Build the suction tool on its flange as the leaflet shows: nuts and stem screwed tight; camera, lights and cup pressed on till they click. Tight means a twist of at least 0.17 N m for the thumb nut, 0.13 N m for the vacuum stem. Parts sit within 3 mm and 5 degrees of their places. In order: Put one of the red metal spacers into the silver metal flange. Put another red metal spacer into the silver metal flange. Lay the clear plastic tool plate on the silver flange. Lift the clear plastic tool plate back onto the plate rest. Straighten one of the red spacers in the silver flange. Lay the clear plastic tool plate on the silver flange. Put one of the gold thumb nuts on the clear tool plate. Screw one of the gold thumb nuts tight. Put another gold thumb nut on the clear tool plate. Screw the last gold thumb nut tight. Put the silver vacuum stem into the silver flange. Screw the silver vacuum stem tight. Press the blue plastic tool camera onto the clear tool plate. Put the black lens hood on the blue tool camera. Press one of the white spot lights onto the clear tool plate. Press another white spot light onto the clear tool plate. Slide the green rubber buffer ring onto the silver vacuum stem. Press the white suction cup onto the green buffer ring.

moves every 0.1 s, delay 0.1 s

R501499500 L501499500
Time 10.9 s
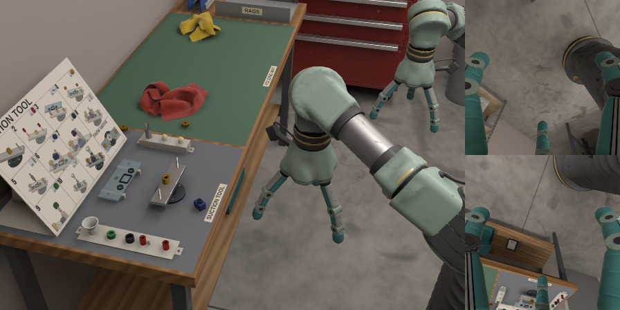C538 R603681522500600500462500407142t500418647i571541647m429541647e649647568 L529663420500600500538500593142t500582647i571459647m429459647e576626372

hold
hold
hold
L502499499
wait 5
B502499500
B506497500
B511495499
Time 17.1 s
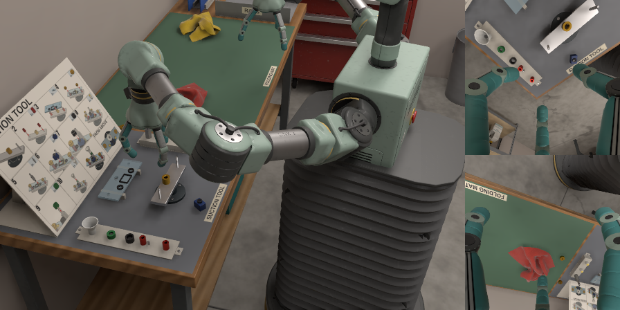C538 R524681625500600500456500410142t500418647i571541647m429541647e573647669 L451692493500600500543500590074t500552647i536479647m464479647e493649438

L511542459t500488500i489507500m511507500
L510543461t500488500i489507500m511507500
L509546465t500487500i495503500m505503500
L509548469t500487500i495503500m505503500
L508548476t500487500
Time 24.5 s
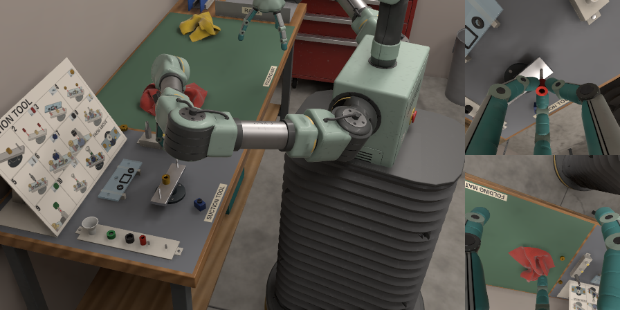C538 R524681626500600500456500410142t500418647i571541647m429541647e573647669 L460720533499600500543500590010t500513646i512494646m489494646e477656465

L501510498
L501514499
L501520500
L501527499
L500526499t501491495
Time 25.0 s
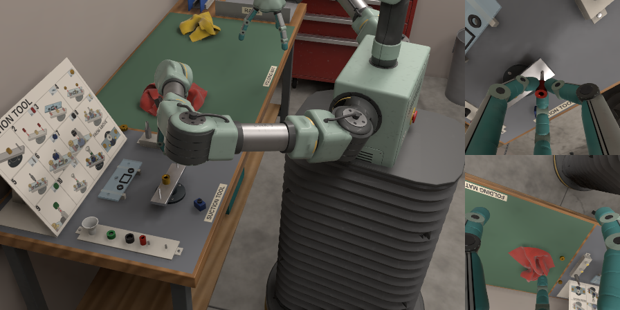C538 R524681625500600500456500410142t500418647i571541647m429541647e573647669 L460725533497600500543501590009t500512645i512493646m489494646e476660464

L500520499t500492496m513508492
L501511500t500493497i491510494m506506496
Li494510495m507504495
Lt500492496i492509494
L499500501t500492496m509502495
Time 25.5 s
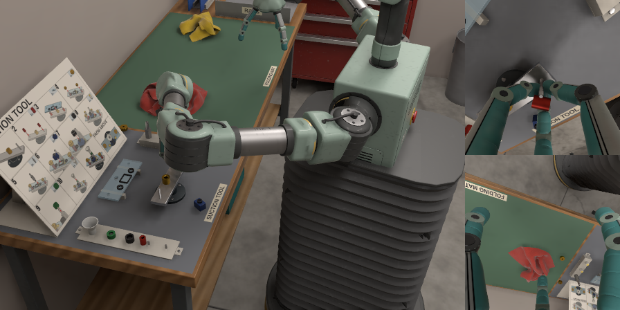C538 R524681625500600500456500410142t500418647i571541647m429541647e573647669 L460731533498600500543501590000t500509644i503494643m496500642e476662464

hold
Lt500505503i503503504m498496505
hold
Lm500497504
Li503502500m504500501
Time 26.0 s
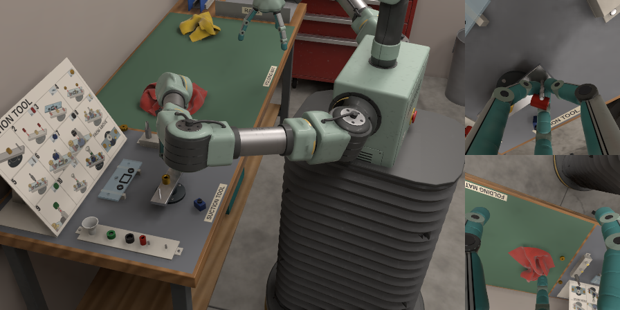C538 R524681625500600500456500410142t500418647i571541647m429541647e573647669 L459731533498600500543501590003t500512646i506493647m493498646e476663464

Lt500495498i494506496m506502497
Lt500490495i488509491m511505492
Lt500486493i482512488m515508489
Lt500489494m513507490
Li487512490
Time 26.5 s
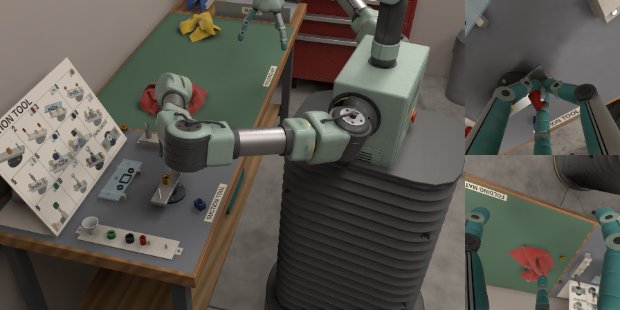C538 R524681625500600500456500410142t500418647i571541647m429541647e573647669 L460732533498600500543501590000t500509645i502494645m497499645e476663464

Lt500490495i488511491
Lt500491495i489510491m512505492
Lt500496498i495505496m506503497
Lt500501500i501500500m501500500
L500496501t500502500i502499500m499499500
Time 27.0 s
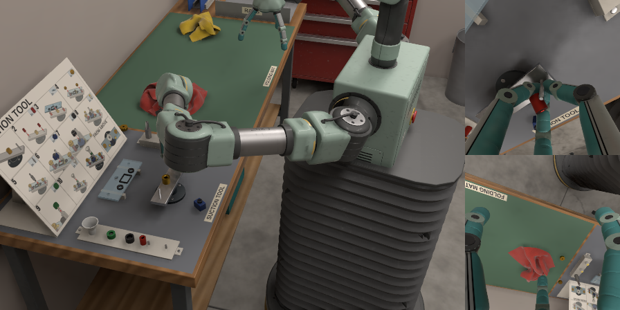C538 R524681625500600500456500410142t500418647i571541647m429541647e573647669 L460732533498600500543501590000t500509645i501495645m497500644e476663464

Lt500503500i503499500m497498500
L500493501t500504500i504499500m496498500
L500489500t500510501i514496501m488493501
L501481500t500510501i519494501m487492501
L501473500t500507501i520494501m489493502
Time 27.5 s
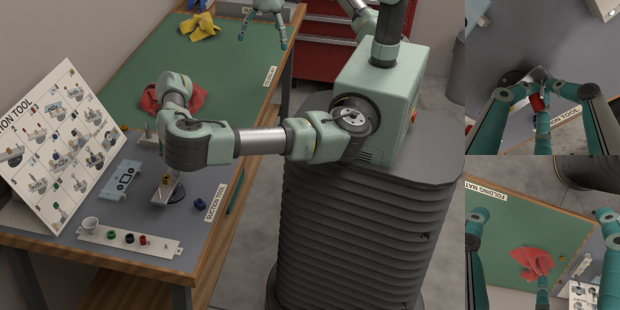C538 R524681626500600500456500410142t500418647i571541647m429541647e573647669 L459730533498600500543501590006t500514645i506492645m492497645e476662464

L500466495499502500500i509498501
L498462487499507500500i502500501m497497501
L493465472499513500500
L489473457500518499500i497501500
L485484445500521499500i498501500
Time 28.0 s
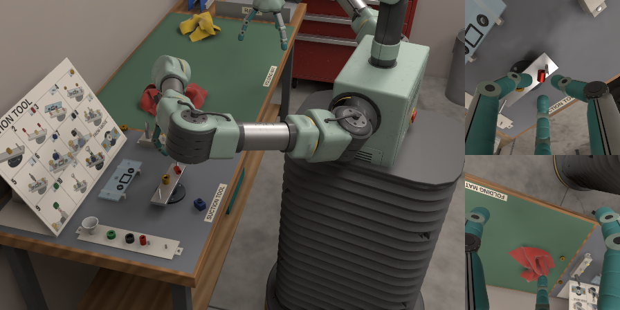C538 R524681626500600500456500410142t500418647i571541647m429541647e573647669 L459717529497600500549502587029t500522647i521488647m481490646e478655461

L484494439500523499500
L484502438499523499500
L484506438499524500500
L484509440499524500500
L484511440500524500500
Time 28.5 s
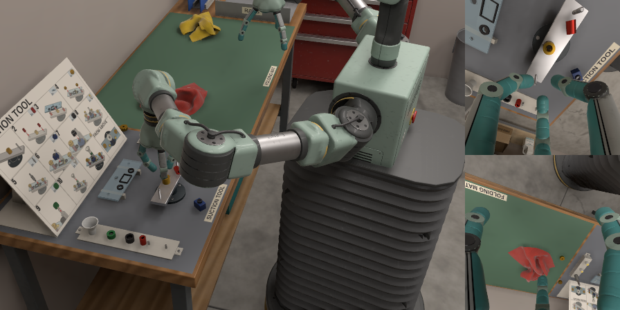C538 R524681625500600500456500410142t500418647i571541647m429541647e573647669 L452715505499600500574501567028t500522647i519489646m481489647e487655444

L484515441499523499500
L485519442499523499500
L487526448499521500500
L489531456500519500500e510514486
L492531469500515500500e506510492
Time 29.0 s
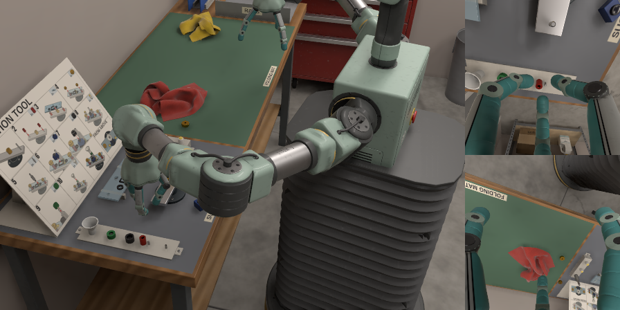C538 R524681625500600500456500410142t500418647i571541647m429541647e573647669 L444724479500600500593500536028t500522647i519489646m481489647e497663430

L496526482499510500500
L499517492499506501500
hold
hold
L501499500500500500500
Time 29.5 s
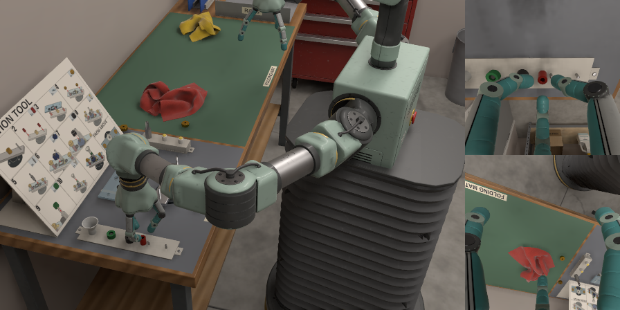C538 R524681625500600500456500410142t500418647i571541647m429541647e573647669 L442733472500600500597500525028t500522647i519489646m481489647e498665428

hold
hold
L502502503
L502506504
L502512504
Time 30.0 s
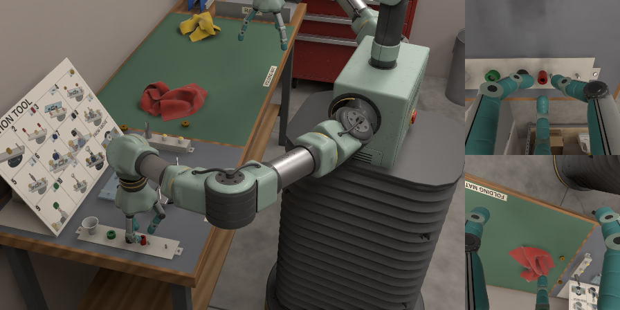C538 R524681625500600500456500410142t500418647i571541647m429541647e573647669 L442733472500600500597500525028t500522647i519489646m481489647e497665428

L502515502
L502514501
L501510500
L501505500
hold
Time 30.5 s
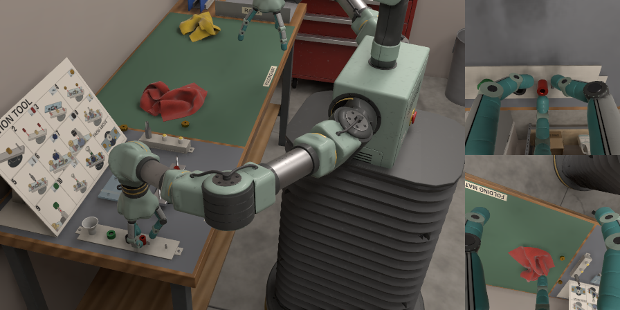C538 R524681625500600500456500410142t500418647i571541647m429541647e573647669 L443739473500600500597500525028t500522647i519489646m481489647e497667429

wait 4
L502498501
hold
hold
hold
Lt500496500i497502500m504502500
L501498500t500495500i496502500
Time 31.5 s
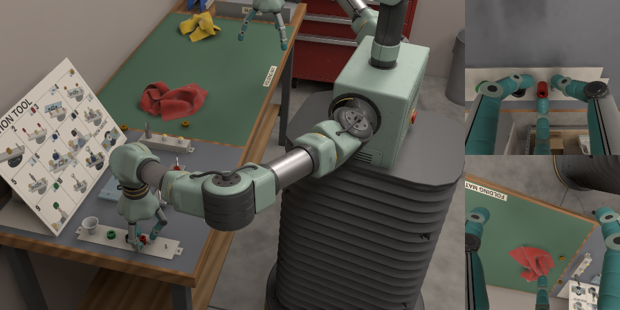C538 R524681625500600500456500410142t500418647i571541647m429541647e573647669 L443740473500600500597500525027t500521646i519489647m481489647e497667429

Li496502500m504502500
Lt500495500i496503500m504502500
Lt500495500i496503500m504502500
Lt500495500i496503500m504502500
Lt500495500i495502500m505503500
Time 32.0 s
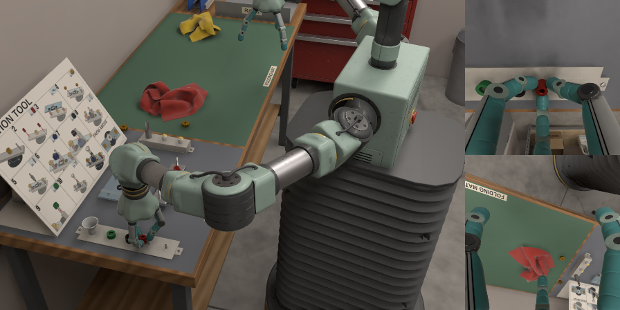C538 R524681625500600500456500410142t500418647i571541647m429541647e573647669 L443740473500600500597500525014t500513647i513493647m486492647e497667429

Lt500498499i497501499m503502499
Lt500494497i491505495m509505495
Lt500489493i485509490m515509490
L501498500t500487493i484510489m516509489
L501495501i484509490m515508490
L501491501m515508491
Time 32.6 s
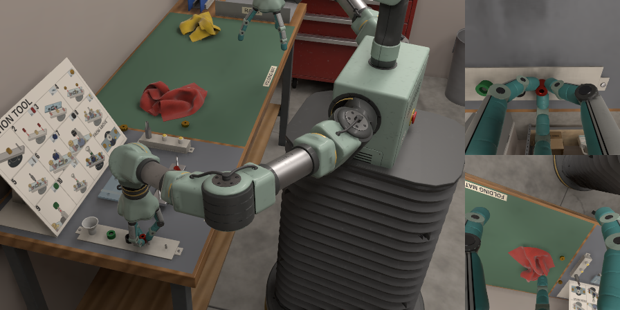C538 R524681625500600500456500410142t500418647i571541647m429541647e573647669 L443740473500600500597500525010t500512646i512494646m489494646e497667429

L501487501m514507492
L502482501
L502476502
L503469506
L506461517
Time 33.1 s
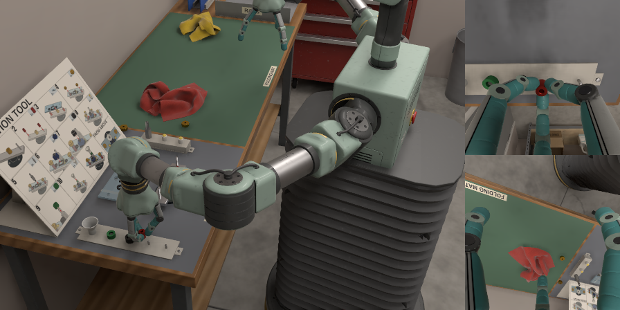C538 R524681625500600500456500410142t500418647i571541647m429541647e573647669 L443734473500600500597500525010t500512646i512494646m489494646e497665429

L510457530
L513461544
L516469553
L516480557
L516489554
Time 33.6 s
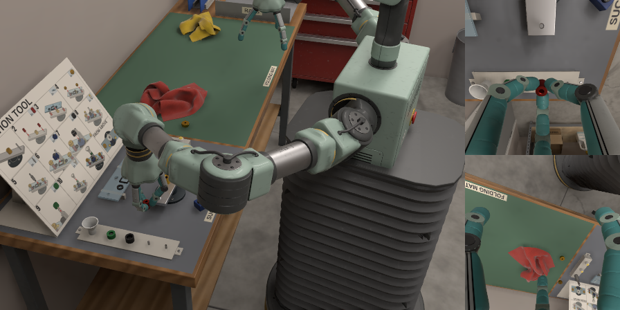C538 R524681625500600500456500410142t500418647i571541647m429541647e573647669 L447719488500600500597500525010t500512646i512494646m489494646e492657436

L513499541
L509505526
L505506512
hold
hold
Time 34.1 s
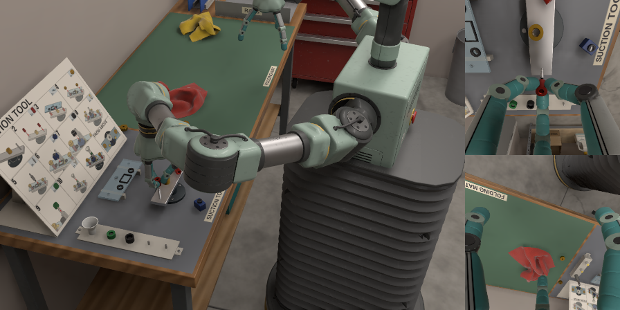C538 R524681625500600500456500410142t500418647i571541647m429541647e573647669 L450719502500600500597500525010t500512646i512494646m489494646e488656442

hold
L501501499502500500500
L501504498504500500500
L501506498
L502507499
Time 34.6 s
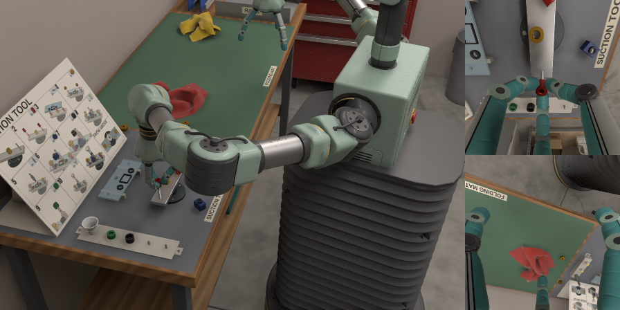C538 R524681625500600500456500410142t500418647i571541647m429541647e573647669 L450721502500600503597499525010t500512646i512494646m489494646e489658441

L502509500501500500500i484510490m514506493
L502513500
L501518500
L501522500
L501519500
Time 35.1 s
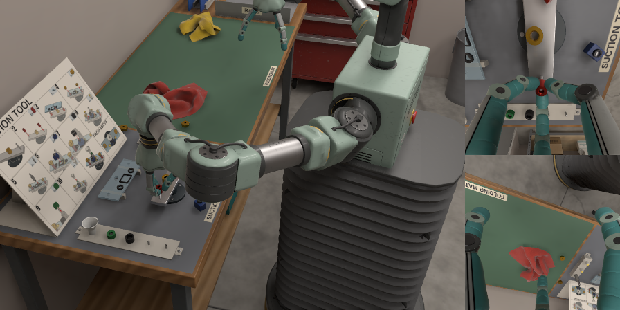C538 R524681625500600500456500410142t500418647i571541647m429541647e573647669 L450727502500600504597499525010t500512646i512494646m489493646e488661440

L501514500
L501507500
hold
hold
hold
hold
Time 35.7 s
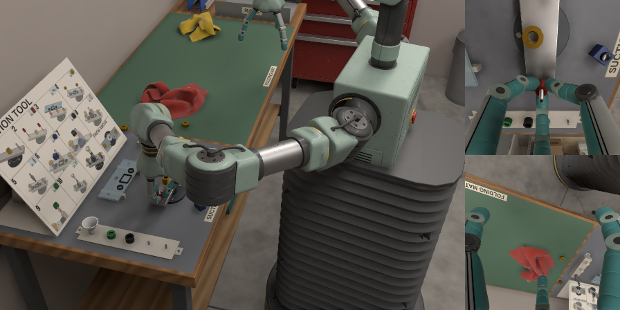C538 R524681625500600500456500410142t500418647i571541647m429541647e573647669 L451731502500600504597499525012t500512646i513493647m488493646e488663440

L501499500t500494497i491505495m507504496
Lt500499500i499500500m501500500
L501498500t500502500i501499500m499499500
L501497500t500503500i502499500m498499500
L501493500t500504500i503498500m497498500
L501487500t500509500i507496500m493496500
L501477500t500516500i513492500m486492500
L501471501500497500500t500523500i519489500m480489500e501485503
L496469506500483500500t500526500i523486500m476487500
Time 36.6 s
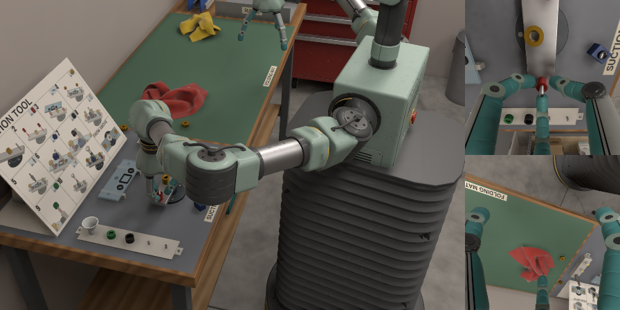C538 R524681625500600500456500410142t500418647i571541647m429541647e573647669 L450728502500600504597499525028t500522646i520489647m482489646e488662440

L490471511499466499500t500527500i524485500m475486500
L483478517499450498500t500524500i522487500m478487500
L478484521499441498500
L476490524499437498500
L476493525499435499500
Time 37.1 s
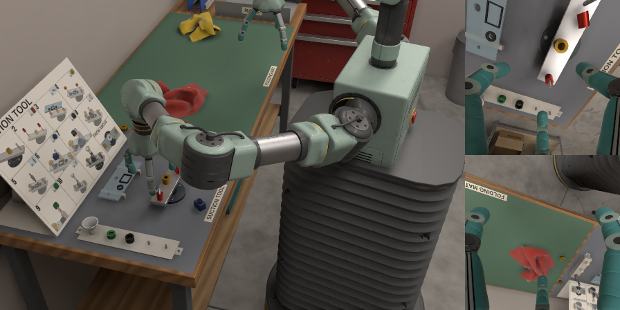C538 R524681625500600500456500410142t500418647i571541647m429541647e573647669 L444717507500600503568498574104t500560647i552470647m448470647e484656449

L476494525499434499500
L476496525499434499500m499500500
L475500524499435499500
L476505524499435500500
L477513523498435500500
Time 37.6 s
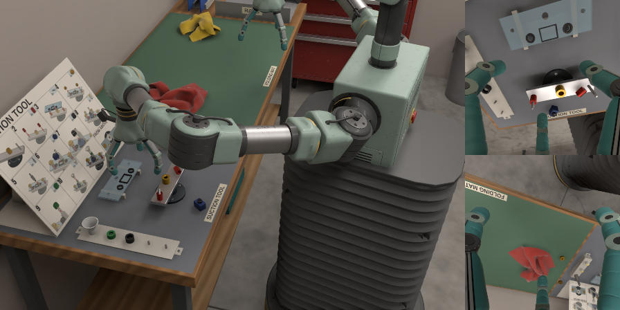C538 R524681625500600500456500410142t500418647i571541647m429541647e573647669 L434716517501600502489498599107t500562647i554469647m447469647e478656460

L478520522499435500500
L482530518499438500500
L487537514499444501500
L493536508499457501500
L497528504500470501500
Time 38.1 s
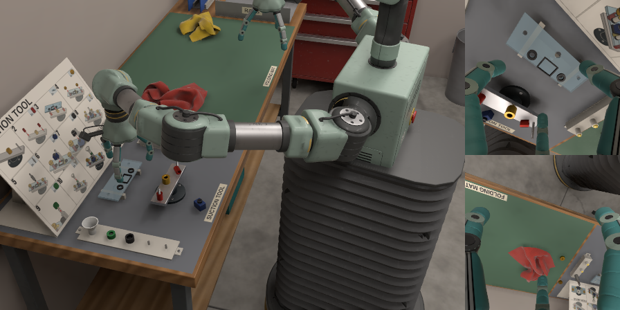C538 R524681626500600500456500410142t500418647i571541647m429541647e573647669 L425727526501600500411501545108t500562647i554469647m446469647e473666474

L500515501501484501500
L501506499
hold
L501499500500500500500
hold
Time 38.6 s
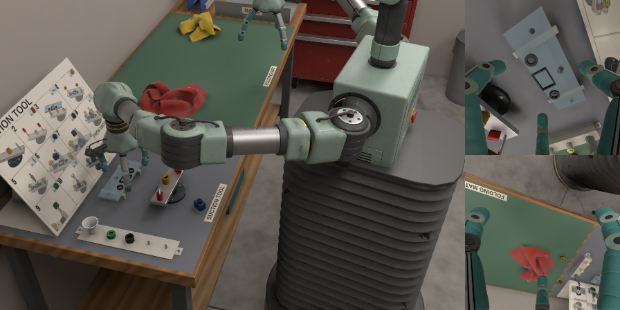C538 R524681625500600500456500410142t500418647i571541647m429541647e573647669 L424733526500600500404500527108t500562647i554469647m446469647e472669474

hold
hold
L502502499
L502506499
L501511499
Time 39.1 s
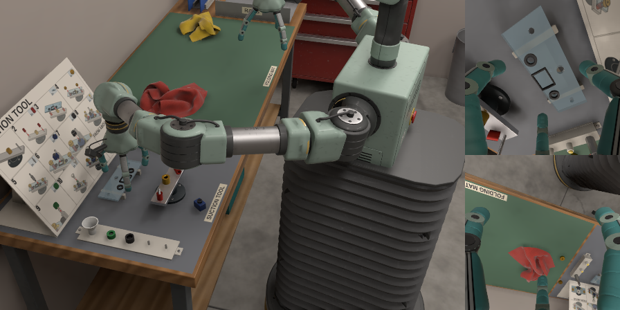C538 R524681626500600500456500410142t500418647i571541647m429541647e573647669 L424734526500600500404500527108t500562647i554469647m446469647e472669474

L501514499
L501512499
L501509499
hold
L501501500
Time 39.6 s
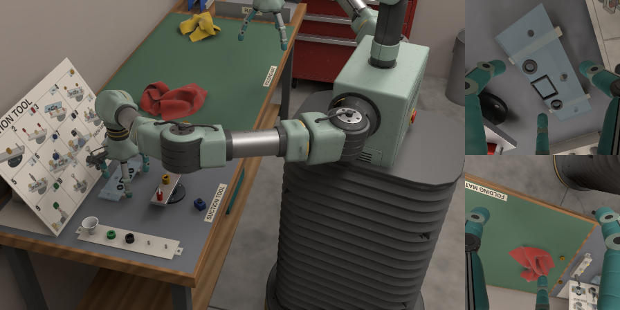C538 R524681625500600500456500410142t500418647i571541647m429541647e573647669 L424739526500600500404500527108t500562647i554469647m446469647e472672474

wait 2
Lt500495500i497502500m504502500
hold
Lm504502500
Lt500498500i497502500m504502500
Li496502500m504502500
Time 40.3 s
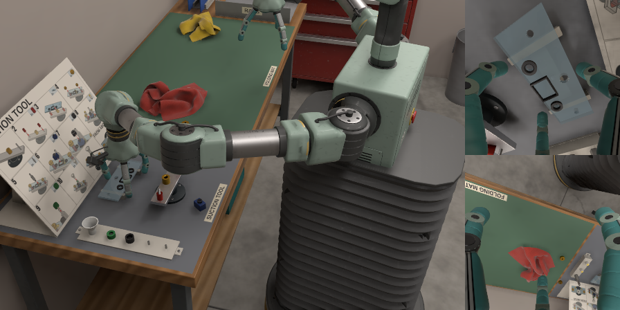C538 R524681625500600500456500410142t500418647i571541647m429541647e573647669 L424739526500600500404500527098t500557647i550471647m451472647e472672474

Lt500499500m504502500
Lt500498500i496502500m504503500
Lt500497500i496502500m504503500
Lt500497500i496502500m504503500
Lt500497500i496502500m504502500
Lt500496500i496502500m504502500
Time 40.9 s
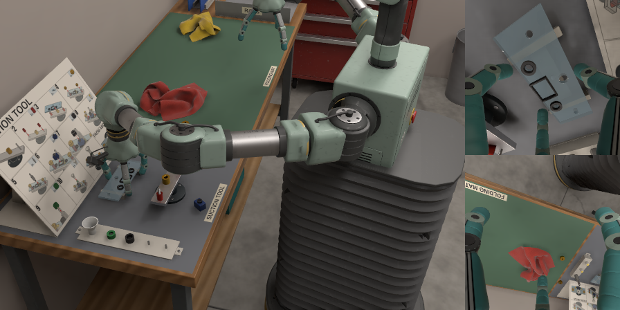C538 R524681625500600500456500410142t500418647i571541647m429541647e573647669 L424739526500600500404500527088t500554647i545474647m457475647e472672474

Lt500496500i496502500m504502500
Lt500495500i496502500m504502500
Lt500495500i496502500m504502500
Lt500495500i496503500m504502500
Lt500501500i496503500m500501500
Li496503500m499500500
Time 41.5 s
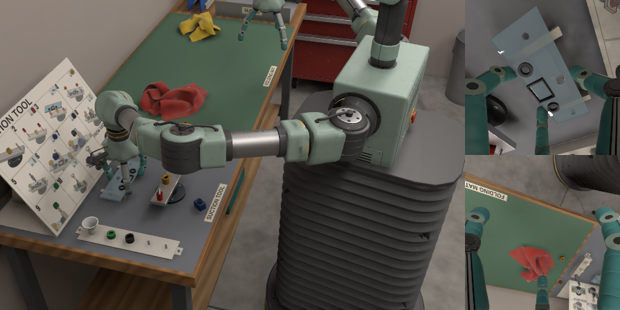C538 R524681625500600500456500410142t500418647i571541647m429541647e573647669 L424739526500600500404500527077t500550647i538478647m461478647e472672474

Li496503500m499500500
Li495503500
Li495503499
Li495503499
Li495504499
Lt500497500i498503500m503502500
Lt500493500i494505499m507504499
Lt500489499i490507497m512507498
hold
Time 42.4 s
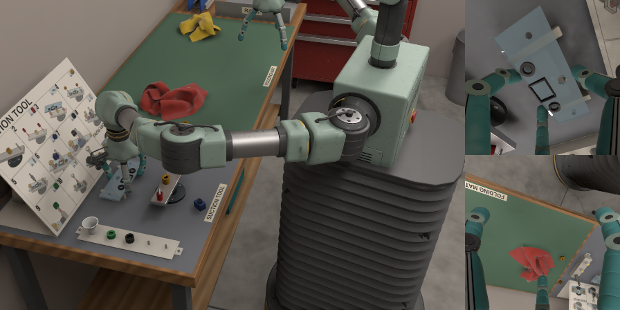C538 R524681625500600500456500410142t500418647i571541647m429541647e573647669 L424739526500600500404500527069t500550647i532480647m466479646e472672474

L501496500t500488498i489509496m509507498
L501493500t500487498i491510497m505506498
L502485500t500489499m504506499
L503476499i493511498
L509465498
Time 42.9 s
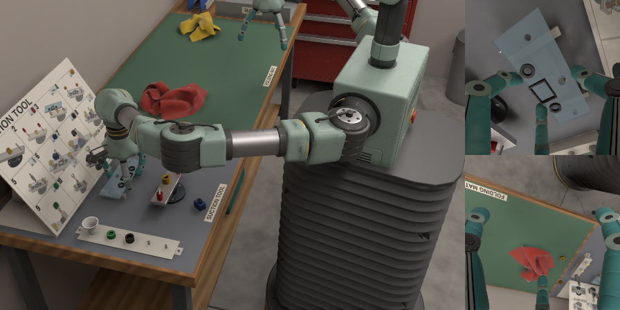C538 R524681625500600500456500410142t500418647i571541647m429541647e573647669 L424736526500600500404500527065t500549647i529480646m469481646e472670474

L516454495i494512498m503506499
L529452492
L542458488
L553471485
L560482483i495512497m502506499
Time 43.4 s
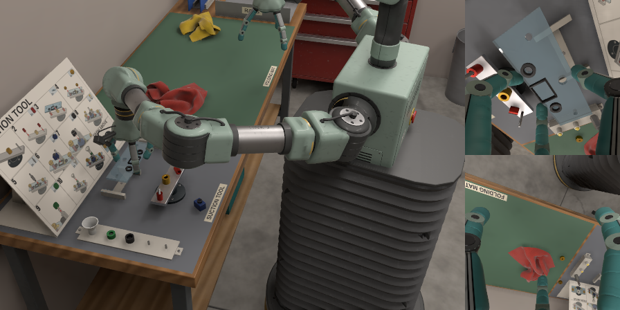C538 R524681625500600500456500410142t500418647i571541647m429541647e573647669 L436719523499600500404499527065t500550647i530481646m469481646e476661463

L561493483
L559501483
L548508486
L533512491
L518512496
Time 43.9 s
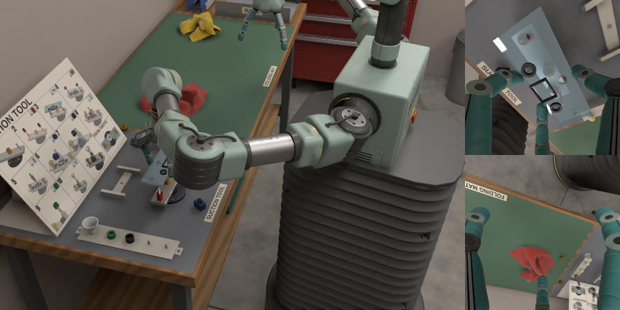C538 R524681625500600500456500410142t500418647i571541647m429541647e573647669 L457719517499600500404499527066t500550647i530481646m469481646e481662451

Lm501506499
L503502500500500499500
L502499500e499497503
hold
Lt500487498i495510497m500507499
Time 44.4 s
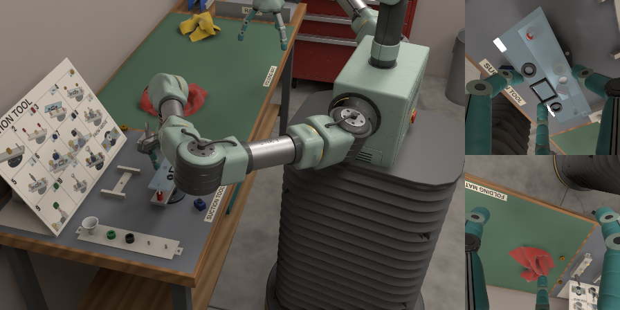C538 R524681625500600500456500410142t500418647i571541647m429541647e573647669 L460722516501600500404500527066t500551647i530482646m469482646e482664449

hold
hold
L500501500500500501500
L500504500
L501506499501500502500
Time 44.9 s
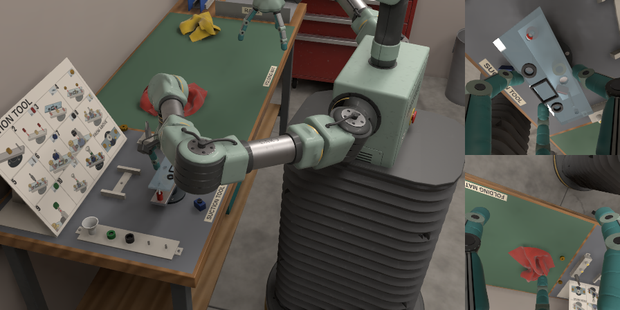C538 R524681625500600500456500410142t500418647i571541647m429541647e573647669 L460723516500600500404500527066t500551647i529482646m468483646e482663449

L501507499
L501509499
L501511500
L501512500
L501510500
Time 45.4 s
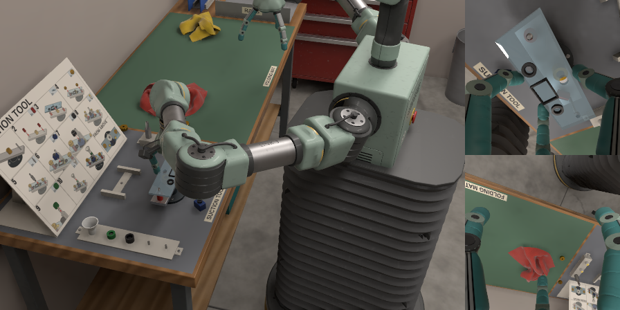C538 R524681625500600500456500410142t500418647i571541647m429541647e573647669 L460727516499600501404499527065t500551646i530482646m468484646e482666448

Li491507497m508502498
hold
hold
hold
hold
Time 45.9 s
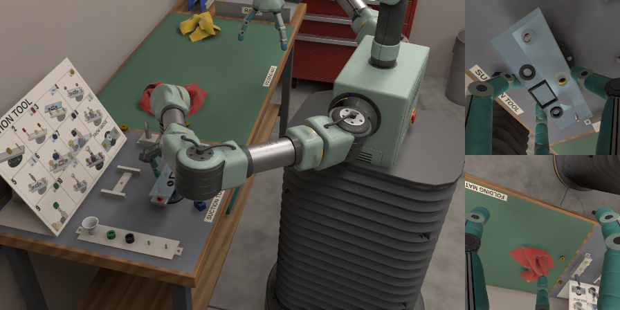C538 R524681626500600500456500410142t500418647i571541647m429541647e573647669 L459729516499600501404499527058t500549646i524482644m474483644e482667448

hold
L502495500
L502491500
L502486500
L503483500
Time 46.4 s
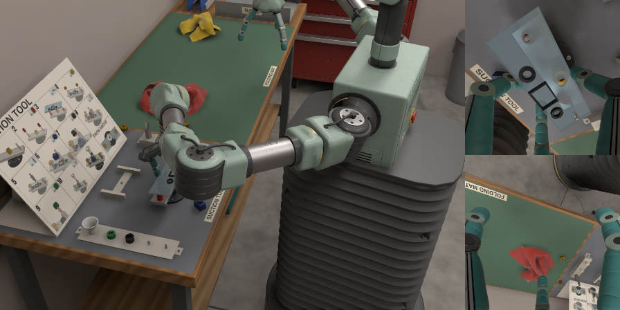C538 R524681625500600500456500410142t500418647i571541647m429541647e573647669 L459727516499600501404499527054t500548646i522486643m474483644e482666448

L503483500i499502500
L502485500
L501490500t500491499
L501492499500500500500
hold
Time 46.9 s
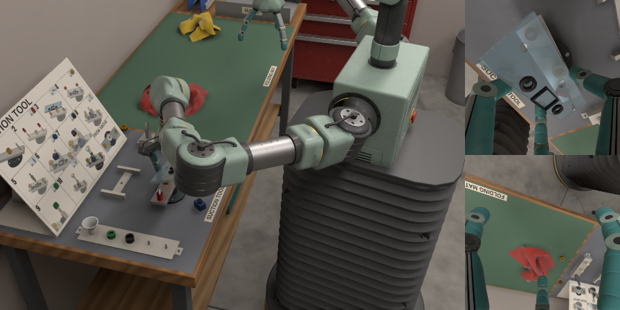C538 R524681625500600500456500410142t500418647i571541647m429541647e573647669 L460724516499600500404499527054t500547646i520485644m474481645e482664449

hold
L501494500
hold
L501494500501500501500
L501495500503501502500
L501495499506501503500
L501496498509502505500
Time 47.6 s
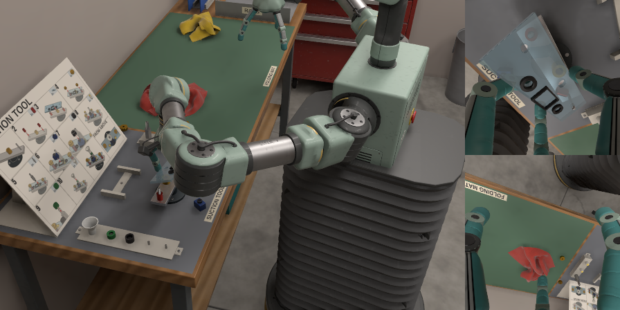C538 R524681625500600500456500410142t500418647i571541647m429541647e573647669 L460723516498600502404498527054t500547647i520485644m474481645e483664447

L500497497513503507500
L500499497515504509500t500487498i497505499m506508498
L500500497516504509500
L500502497516504509500t500492500i497503500
L500502498513503507500t500494499i495504499m505504499
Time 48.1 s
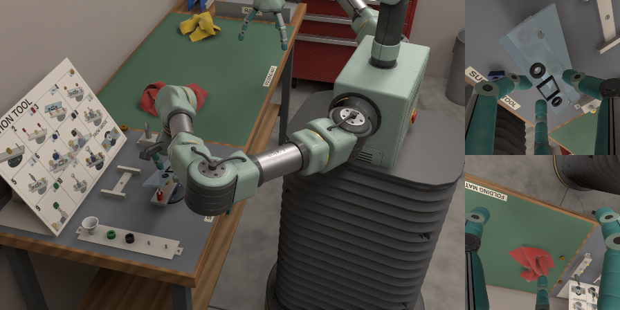C538 R524681625500600500456500410142t500418647i571541647m429541647e573647669 L459723516488597521406482530039t500535645i518489643m478487644e490670436

L500502499510502505500t500503502i506497504m495498503
L501500500t500498501i502499503m499500503
Li501499503m499500503
Lm502501501
Lt500496500i497502500m504502500
